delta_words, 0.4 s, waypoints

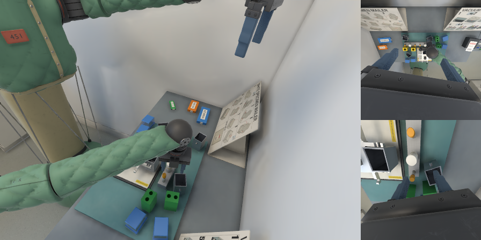R 37 617 376, -1 100 0, 100 1 -8, 63. L 173 132 412, 0 100 0, -56 0 -83, 110. Base. Camera 740, 7 68 73, 99 -11 0

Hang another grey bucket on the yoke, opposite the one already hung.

R right 34 down 8 near 26 ccw 6 L left 1 tipaway 0 B500500500
